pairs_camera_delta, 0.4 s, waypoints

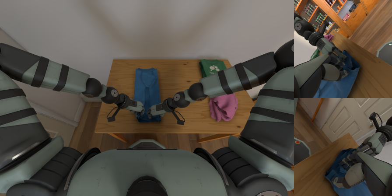R 49 106 559, 0 50 87, -100 0 -1, 40, tips 13 13 104, 18 65 105, 3 65 105, -10 66 102. L -52 85 541, 0 50 87, -100 2 -1, 0, tips 13 -40 103, 18 -53 105, 4 -50 105, -11 -47 103. Base. Head 0 60. Camera 563, 0 -50 -87

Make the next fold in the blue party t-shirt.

R: position x=+0 y=+5 z=+10 thumb thumb_x=+0 thumb_y=-1 thumb_z=+0 index index_x=+0 index_y=+0 index_z=+0 middle middle_x=+0 middle_y=+0 middle_z=+0 ring ring_x=+0 ring_y=+0 ring_z=+0 | L: position x=+0 y=+0 z=+0 thumb thumb_x=+1 thumb_y=-14 thumb_z=-7 index index_x=+0 index_y=+8 index_z=-3 middle middle_x=+0 middle_y=+6 middle_z=-2 ring ring_x=+0 ring_y=+0 ring_z=+0 | base forward=+0 left=+0 turn_left=+0.0
